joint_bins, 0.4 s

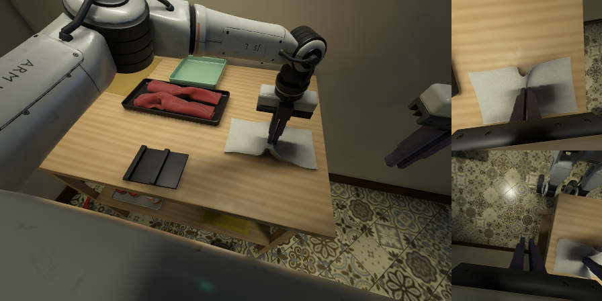R joints 83 59 -68 108 92 -107 48, 429 -295 103, 0 0 -100, -1 100 0, 11. L joints 99 0 -108 67 -74 77 65, 503 -37 14, 0 0 -100, 1 -100 0, 4. Torso joints 314. Base. Head 14 54. Camera 140 18 423, 57 14 -81, 25 -97 0

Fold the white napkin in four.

128 128 128 128 128 128 128 22 127 127 128 126 129 129 127 0 128 128 128 128 128 128
